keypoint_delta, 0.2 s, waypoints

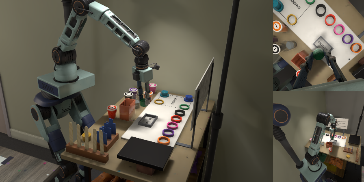R 54 635 1304, 9 99 7, 60 1 -80, 42. Base. Camera 775, 1 41 91, 100 -2 0

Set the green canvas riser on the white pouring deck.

R544501529508500492497500508 B500500500
